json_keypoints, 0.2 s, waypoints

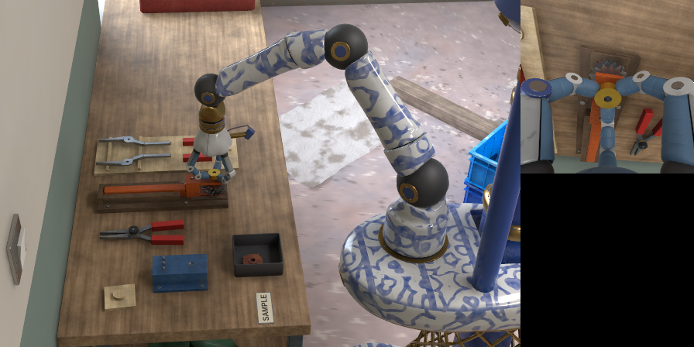R 507 -222 64, -1 1 -100, 34 94 0, 23, tips 0 -19 131, 18 9 132, -16 10 131. Base. Camera 545 1408 1375, -7 -78 -62, -100 8 1
{"arm": {"points": [507.7, -222.5, 183.5, 499.3, -241.8, 63.4, 514.0, -201.5, 63.6], "thumb": [0.0, -19.0, 131.3], "index": [18.3, 8.6, 131.5], "middle": [-16.2, 10.1, 131.3]}, "base": [0.0, 0.0, 0.000]}

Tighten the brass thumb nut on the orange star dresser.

{"arm": {"points": [507.8, -222.5, 185.0, 493.5, -226.0, 65.0, 520.6, -216.0, 65.0], "thumb": [0.0, -8.7, 124.8], "index": [1.3, 0.7, 120.1], "middle": [-0.2, 0.2, 120.2]}, "base": [0.4, 0.5, 0.000]}
